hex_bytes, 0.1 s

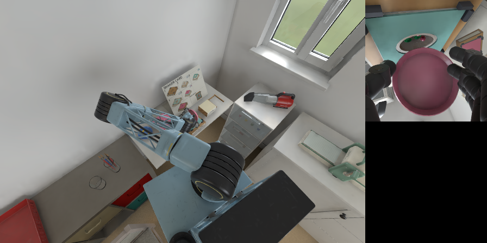R 69 1039 710, 18 69 70, -73 -38 57, 85, tips 0 -62 176, 30 45 178, 0 46 178, -30 70 178. Camera 1134, 0 84 54, 100 0 0

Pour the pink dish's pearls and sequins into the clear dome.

7E180C80580F8A78508AA800800800800800800800800800800800800
